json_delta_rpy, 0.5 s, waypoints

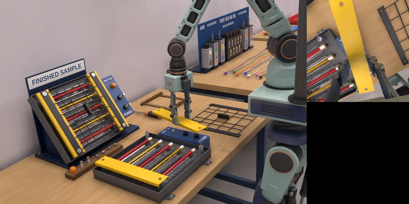R 351 225 120, 0 -1 -100, -26 -97 1, 51. Base. Camera -433 1346 714, 59 -72 -36, -79 -61 -8

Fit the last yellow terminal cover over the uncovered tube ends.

{"arm": {"position": {"x": -28.5, "y": 76.5, "z": -16.0}, "rotation": {"roll": 0.4, "pitch": 0.0, "yaw": 15.5}, "grip": 0.32}, "base": {"forward": 0.0, "left": 0.1, "turn_left": 0.0}}
